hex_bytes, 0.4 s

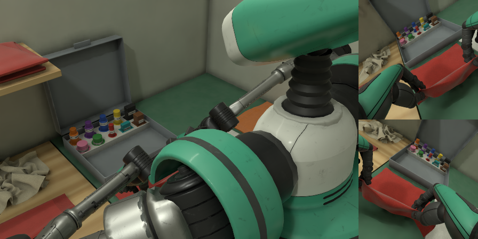R 15 708 791, -9 98 -17, -68 6 73, 1, tips 15 36 126, 23 52 126, 7 51 126, -10 43 56, -22 42 51. L -100 709 687, 18 98 7, 63 -6 -77, 0, tips 15 -36 125, 25 -50 126, 6 -50 126, -10 -43 56, -22 -42 51. Base. Camera 789, 0 56 83, 100 0 0

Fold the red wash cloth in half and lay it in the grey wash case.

7D365E93682F7F4806FFF8008008008008008008008008008008008008008008007DE9A392B7C37F97F6FFF800800800800800800800800800800800800800800800800800800
